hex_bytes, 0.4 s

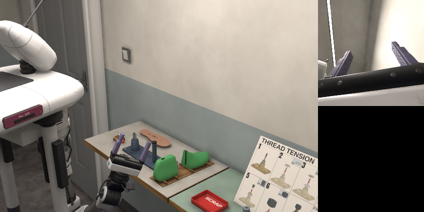R -90 607 1195, 41 -90 15, 86 44 25, 92. Base. Camera 991, 0 37 93, 100 1 0

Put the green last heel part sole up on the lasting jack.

7ADA8165E4B878592429E800800800
